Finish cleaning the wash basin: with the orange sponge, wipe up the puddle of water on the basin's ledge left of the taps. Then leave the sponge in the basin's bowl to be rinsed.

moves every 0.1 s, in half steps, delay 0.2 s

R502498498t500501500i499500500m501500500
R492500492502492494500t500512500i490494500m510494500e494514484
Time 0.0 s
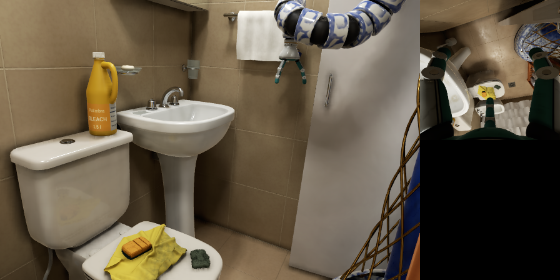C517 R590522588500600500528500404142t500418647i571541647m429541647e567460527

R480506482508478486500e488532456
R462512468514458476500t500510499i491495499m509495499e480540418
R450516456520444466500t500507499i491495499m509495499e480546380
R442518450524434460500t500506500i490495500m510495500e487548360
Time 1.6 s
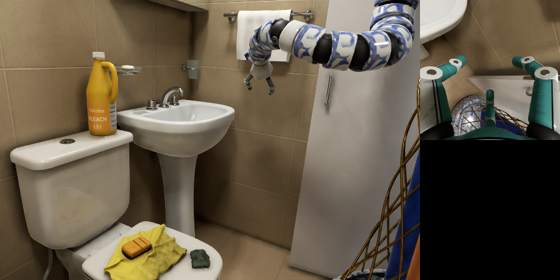C517 R557527565522562576596471496092t500445647i546527647m454527647e580490462

R440506448538434460500e594570464
R442510444540434460500
R442512442540434460500
R442514442542434460500
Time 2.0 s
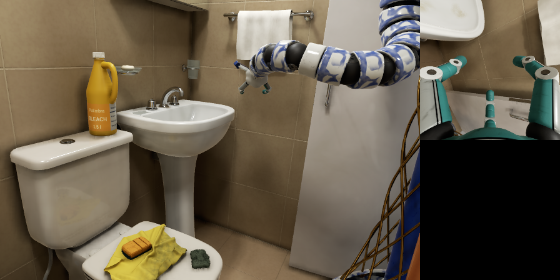C517 R545528557501540592582447523093t500445647i547527647m453527647e596504453

R442516442542434458500
R444520440544434458500
R444518438544436460500
R442520436544436460500
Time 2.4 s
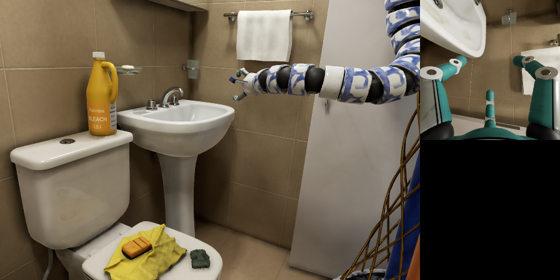C517 R534530547471520594553422533093t500445647i547527647m453527647e612515451

R444520436546436460500
R442522436548436460500
R438520436548436462500
R436518434548436462500
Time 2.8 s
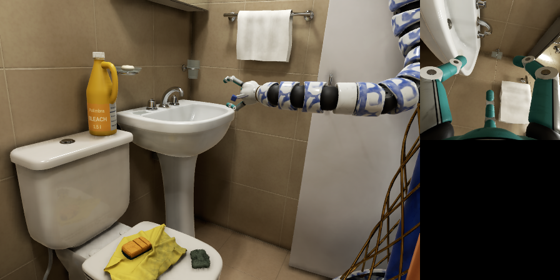C517 R523533536441507581521405524093t500445647i547527647m453527647e625523455

R434516432550436464500
R430514432550436466500
R426512430552436466500
R422510430552436468500
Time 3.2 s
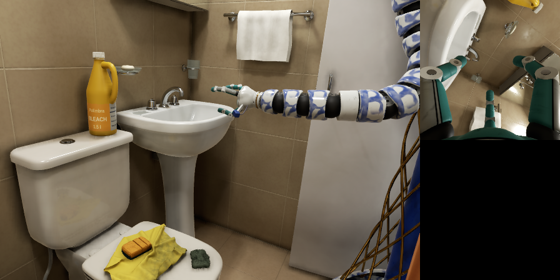C517 R510537523417503555495400498093t500445647i547527647m453527647e631529461

R420510428552434468500e456504550
R418512428552434468500
R416514430552432468500
R416518432552432468500
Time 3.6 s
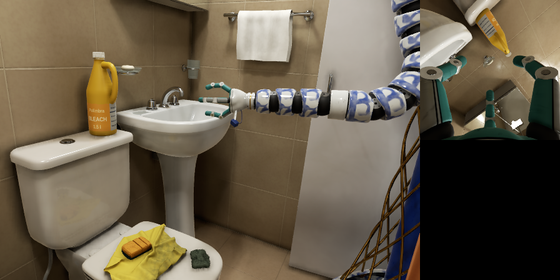C517 R496539509403508522484408463093t500445647i547527647m453527647e628531469

R414520434550432468500
R418524438548436468500e392488590
R422526444544440468500
R426526450542444468500
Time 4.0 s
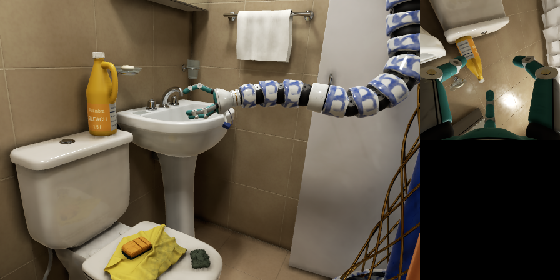C517 R482544495404525489489427432093t500445647i547527647m453527647e615531481

R430524456540448468500e368460565
R432522462538450468500e362448539
R434516464534452468500e354434517
R440516464532456468500e358428505
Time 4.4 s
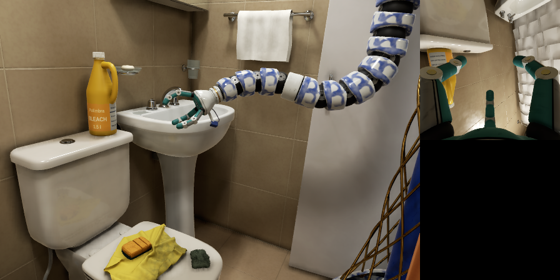C517 R470551486418547468503448415093t500445647i547527647m453527647e595528494

R446510466530458468500e364422501
R452506468530462470500e372420497
R460504470526466470500e382420498
R462496470524470472500e390420498
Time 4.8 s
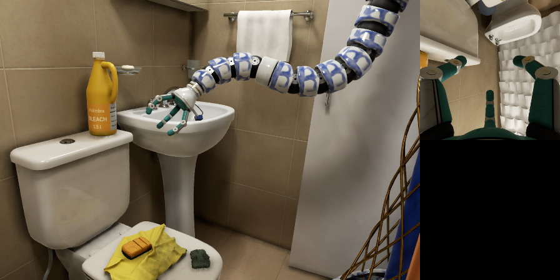C517 R460555479437567460518463409093t500445647i547527647m453527647e572517495

R468498472524472472500e394422500
R472492470522474474500e400420502
R476492472522476476500
R488494480516484482500
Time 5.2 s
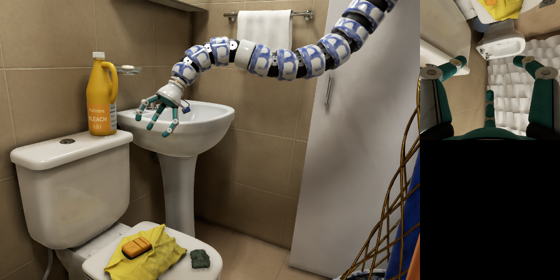C517 R454556474457582461530472409093t500445647i547527647m453527647e553504495

hold
R502498496
hold
hold
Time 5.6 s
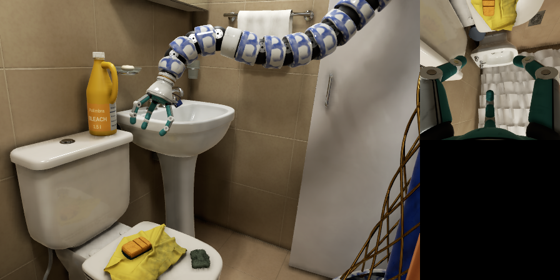C517 R451556471468588465535477409093t500445647i547527647m453527647e541493494

hold
hold
R502494498
hold
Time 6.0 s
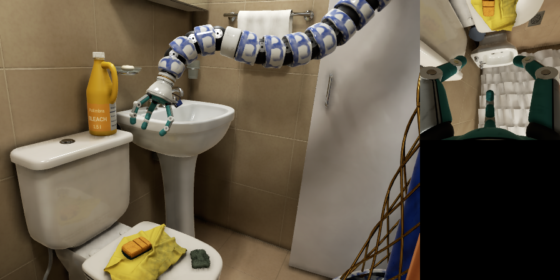C517 R451556471468588465535477409093t500445647i547527647m453527647e540493494

hold
hold
hold
R504500498
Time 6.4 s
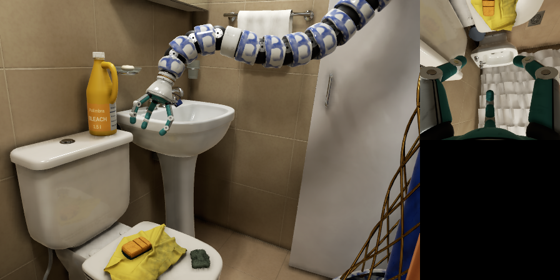C517 R451555471468588465535477409093t500445647i547527647m453527647e540493494

R504506498
R502514498e496516504
R502524498e494526504
R502532498
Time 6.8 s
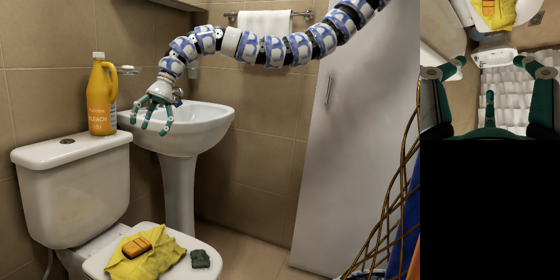C517 R451556471468588465535477409093t500445647i547527647m453527647e541493494

R502538498e496540506
R502544500e496550508
R502554500e496562508
R502560500500500500500e496562506
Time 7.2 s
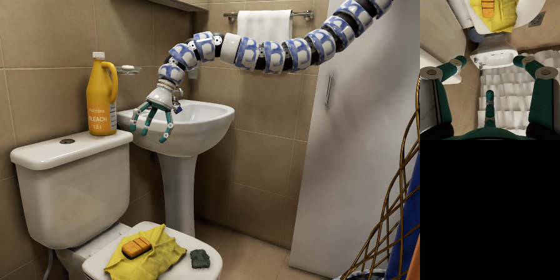C517 R451562471468588465535477409093t500445647i547527647m453527647e540498494

R502562498e496562506
R502560496e498560504
R502556498e496558504
R502556498e498558502
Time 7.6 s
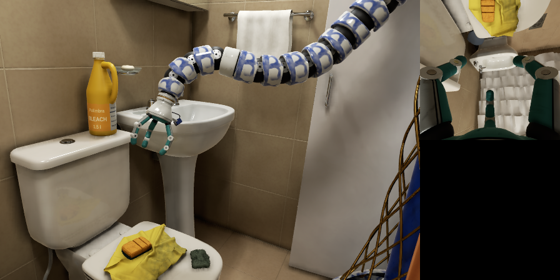C517 R451573471469588465535477409093t500445647i547527647m453527647e540509495

R502554500e498558504
R502554498e498558502
R502552500e498556504
R502554500e498556502
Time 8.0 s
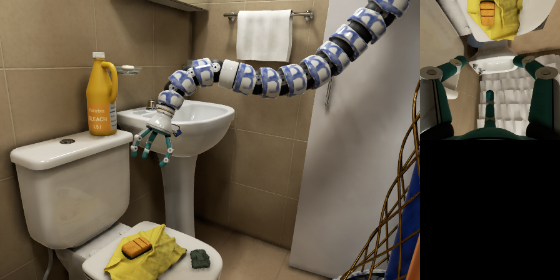C517 R451583471469588465535477409093t500445647i547527647m453527647e540519495

R502554500e498558502
R502556498e498558504
R502556498e498558502
R502556500e498558504
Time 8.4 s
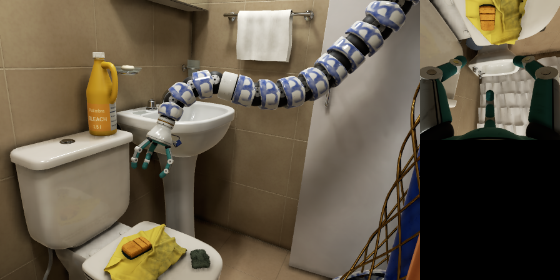C517 R451593471469588465535477409093t500445647i547527647m453527647e540529495

R502556498e498558502
R502556498e498558502
R502554498e498556502
R502552500e498556502
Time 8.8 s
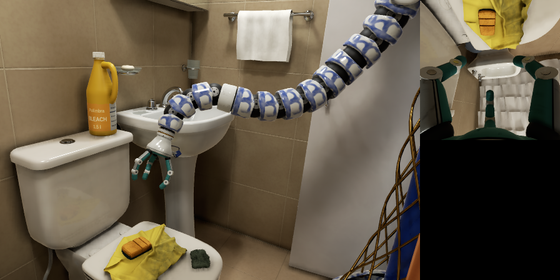C517 R451603471469588465535477409093t500445647i547527647m453527647e540539495

R502554500e498558502
R502554498e498558504
R502554498e498558502
R502556500e498558504
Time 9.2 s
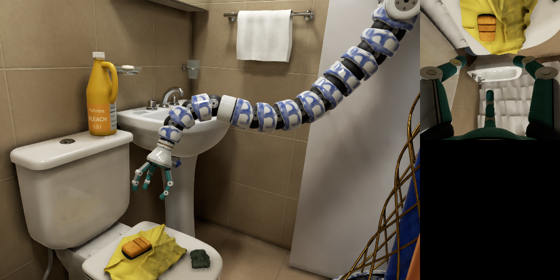C517 R451613471469588465535477409093t500445647i547527647m453527647e540549495

R502556500e496558504
R502556500e498558504
R502556498e498558502
R502554498e498558502
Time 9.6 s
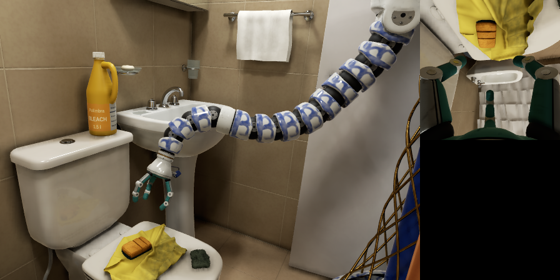C517 R452623471469588465535477409093t500445647i547527647m453527647e540559495

R502556498e498558502
R502554498e498558502
R502556500e498558504
R500554500e498558504
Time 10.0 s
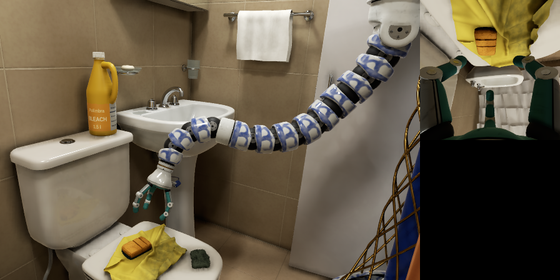C517 R452633471469588465535477409093t500445647i547527647m453527647e540569495

R500552500e498558504
R502546498e498556502
R502540498e498550500
R502532500
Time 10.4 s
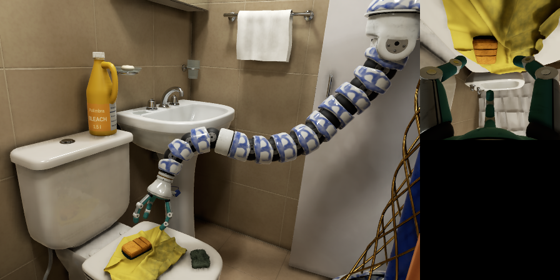C517 R451643471469588465535477409093t500445647i547527647m453527647e540579495

R500522498e498528502
R500514500
hold
hold
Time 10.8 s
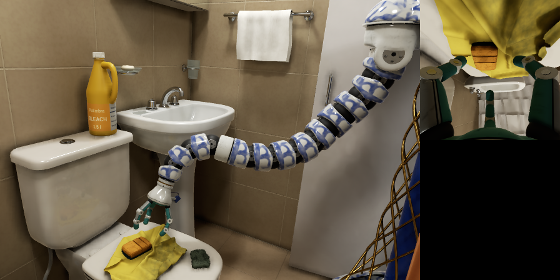C517 R451648471469588465535477409093t500445647i547527647m453527647e540585494

hold
R486510490
R470520482
R454530474e448476516
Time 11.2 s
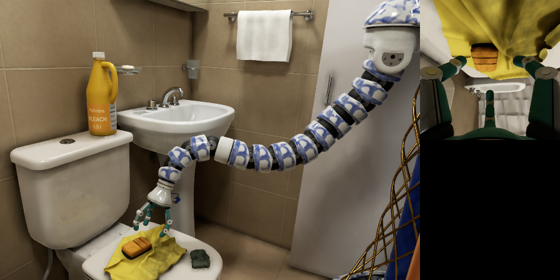C517 R451649471469588465535477409093t500445647i547527647m453527647e540587494

R452536470500502500500e440474512
R460540474e444476508
R472542482
R490542488
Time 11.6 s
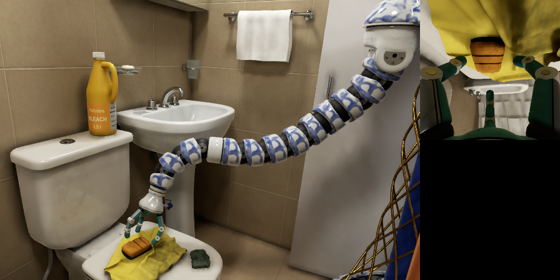C517 R444655466469588465535477409093t500445647i547527647m453527647e533583496

R496532496
R502520496
hold
hold
